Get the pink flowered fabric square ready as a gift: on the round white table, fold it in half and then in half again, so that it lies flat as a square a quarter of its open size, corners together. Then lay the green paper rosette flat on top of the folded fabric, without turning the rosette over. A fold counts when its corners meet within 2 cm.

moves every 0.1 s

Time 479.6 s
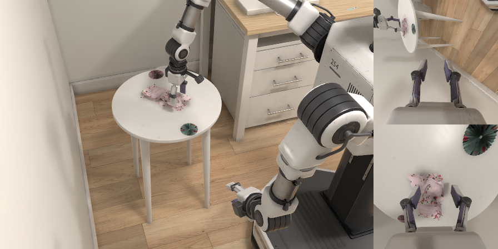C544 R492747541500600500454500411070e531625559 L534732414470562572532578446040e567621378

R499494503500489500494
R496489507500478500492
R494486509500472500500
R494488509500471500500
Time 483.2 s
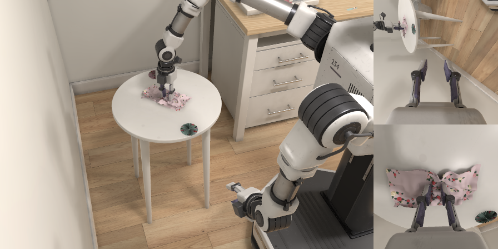C544 R481757555500600500589500454023e526638561 L535732414470562572531578446040e567621378

hold
hold
hold
R502504501500500500493
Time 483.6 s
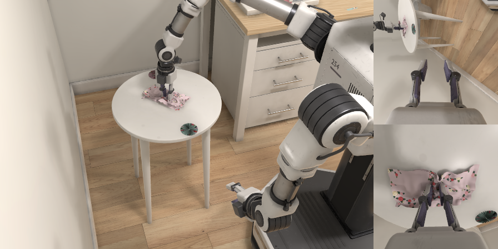C544 R481757555500600500589500455013e526638561 L535732414470562572531578446040e567621378

hold
hold
hold
hold
R502503500
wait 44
R502504500500500500497
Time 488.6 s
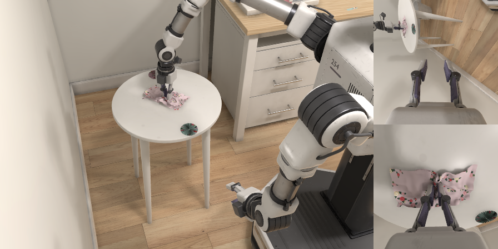C544 R481757555500600500589500455008e526638561 L535732414470562572531578446040e567621378

hold
hold
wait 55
R502499501
R502494501
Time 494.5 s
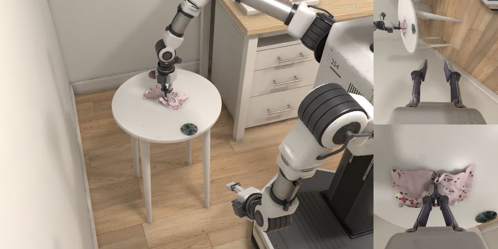C544 R481757555500600500589500455002e526638561 L534732414470562572532578446040e567621378

R501489500
R501485499
R502484499
R502484500
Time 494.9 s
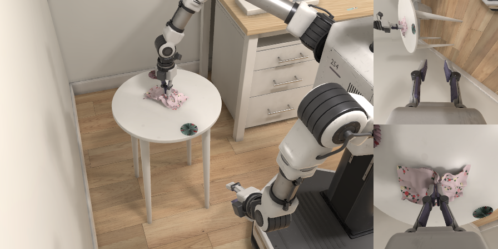C544 R481752555500600500589500455002e528635563 L534732414470562572531578446040e567621378

R502483500
R501480500
R501478499
R501477499
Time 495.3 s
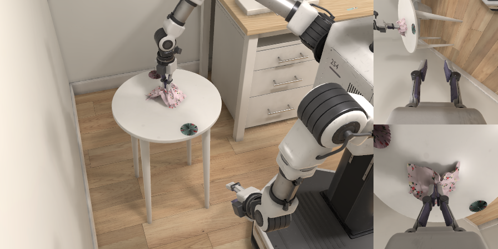C544 R481744555500600500589500455002e531630565 L534732414470562572532578446040e567621378

R501476499
R501475500
R501473500
R501473500
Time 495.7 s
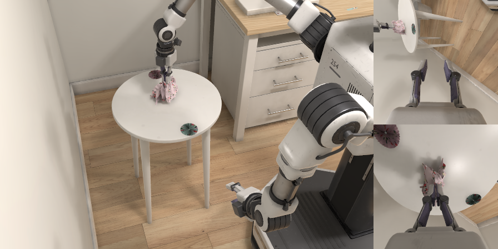C544 R481735555500600500589500455002e535625567 L534732414471562572532578446040e567621377

R502472499
R502474499
R502482500
R501492500
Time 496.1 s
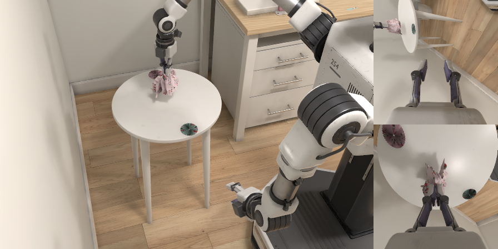C544 R481726555500600500589500455002e539620569 L534732414470562572531578446040e567621377

hold
hold
hold
hold
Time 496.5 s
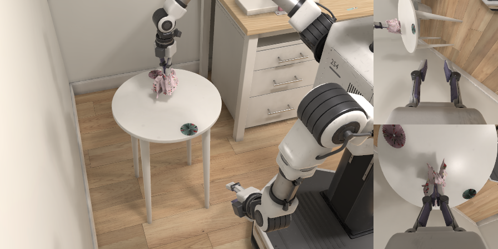C544 R481726555500600500589500455002e539620569 L534732414470562572532578446040e567621378

hold
hold
hold
hold
hold
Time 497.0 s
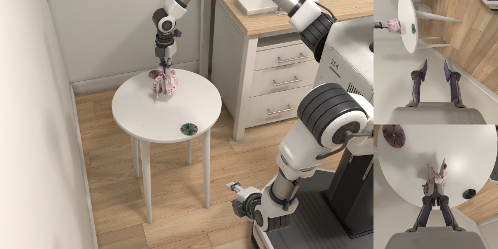C544 R481726555500600500589500455002e539620569 L534732414470562572532578446040e567621378

hold
hold
hold
R497498490500508500500
R492497480500515500500
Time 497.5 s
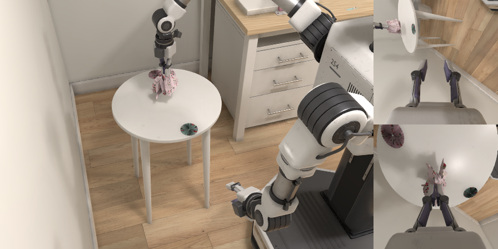C544 R480726553500600500586500449002e539620568 L534732414470563572532578446040e567621377

R489496473500519500500
R489496473500520500500
R490496473500520500500
R490497474500520500500
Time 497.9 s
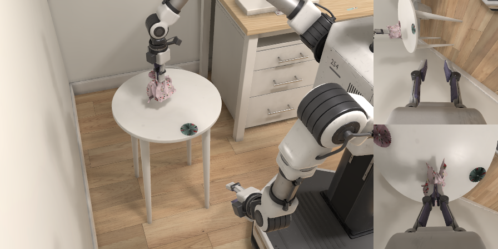C544 R475725542501600501569500428002e533618556 L534732414470562572532578446040e567621378

R490498475499520501500
R490499475499520501500
R490499475499520501500
R490498475500520500500
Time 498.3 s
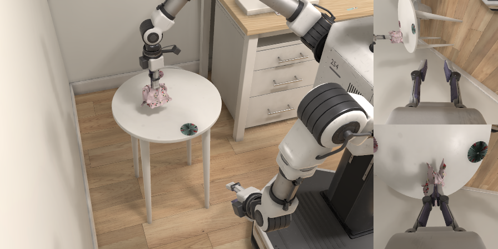C544 R470725532500600500547500412002e530618545 L534732414470563572532578446040e567621378

R490498475500520500500
R490499476500519500500
R491499476499520501500
R490499475499520501500
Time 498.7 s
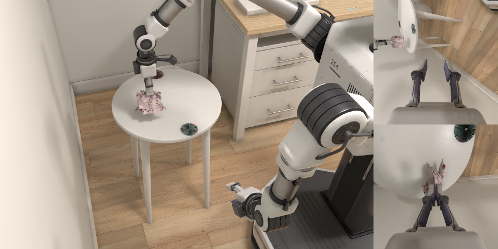C544 R466725524500600501524500403002e527620534 L534732414470562572532578446040e567621378

R490499475499520500500
R489499474500519500500
R489499474500520500500
R489499474500520501500
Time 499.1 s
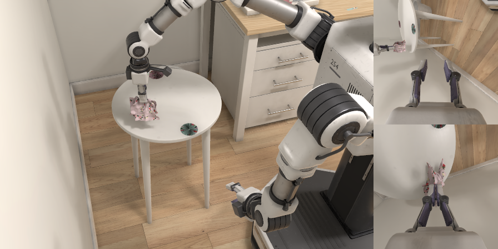C544 R462725514501600501497501400002e524623525 L534732414470562572532578446040e567621378

R489500475499520501500
R489500475499519501500
R488502474500519500500
R487503473500519500500
